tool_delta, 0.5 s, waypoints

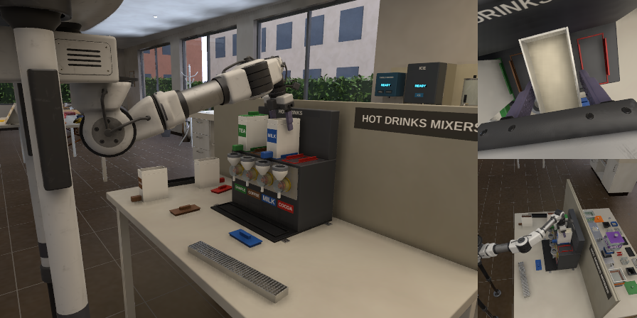R 166 138 1213, 20 97 16, 61 0 -79, 70. Base. Camera 1246, 0 21 98, 100 0 0

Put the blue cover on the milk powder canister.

R464501431493495478496 B500500500
